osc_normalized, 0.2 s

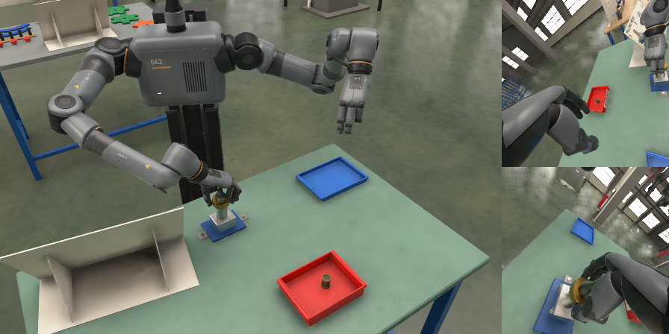R 457 112 119, 0 0 -100, -24 97 0, 50, tips 17 12 124, 26 78 125, 6 78 125, -14 43 56. L 422 478 344, 1 1 -100, -94 34 -1, 44, tips 17 -16 124, 26 -77 125, 6 -77 124, -13 -40 67. Base. Camera 1374 169 960, -78 3 -62, 6 100 -3

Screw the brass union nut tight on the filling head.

[0.003, -0.002, -0.004, -0.011, -0.001, 0.477, -0.16, -0.002, -0.026, -0.001, 0.001, 0.028, -0.001, 0.000, 0.020, 0.000, 0.000, 0.000, 0.000, 0.000, 0.000, 0.000, 0.000, 0.000, 0.000, 0.08, 0.000, 0.000, 0.000, 0.000, 0.000, 0.000, 0.000, 0.000, 0.000, 0.000, 0.000, 0.000, 0.000, 0.000, 0.000]
